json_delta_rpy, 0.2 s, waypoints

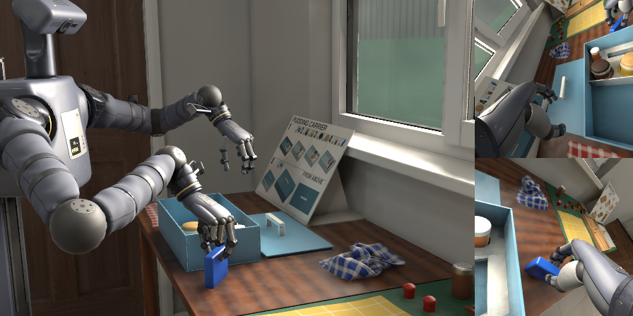R 481 -194 67, -2 -7 -100, 94 -35 0, 17, tips 14 29 124, 24 61 126, 6 62 125, -10 40 63, -21 40 56. L 500 220 168, 0 0 -100, -82 57 0, 53, tips 15 -13 124, 24 -80 125, 6 -81 126, -10 -40 66, -21 -39 60. Base. Camera 614 -1390 508, -7 98 -19, 100 6 -3

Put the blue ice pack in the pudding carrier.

{"right": {"position": {"x": 0.1, "y": 0.0, "z": -0.1}, "grip": 0.03, "thumb": {"thumb_x": 2.3, "thumb_y": 16.1, "thumb_z": -4.6}, "index": {"index_x": -1.5, "index_y": -8.5, "index_z": -2.5}, "middle": {"middle_x": -0.2, "middle_y": -5.4, "middle_z": -2.2}, "ring": {"ring_x": 0.0, "ring_y": 0.0, "ring_z": -2.7}, "little": {"little_x": 1.1, "little_y": 1.1, "little_z": -2.0}}, "left": {"position": {"x": 0.1, "y": 0.0, "z": -0.1}, "thumb": {"thumb_x": 0.1, "thumb_y": -0.1, "thumb_z": 0.0}, "index": {"index_x": 0.0, "index_y": -0.2, "index_z": 0.0}, "middle": {"middle_x": 0.0, "middle_y": -0.1, "middle_z": 0.0}, "ring": {"ring_x": 0.0, "ring_y": -0.1, "ring_z": -0.4}, "little": {"little_x": 0.2, "little_y": 0.1, "little_z": 0.0}}}
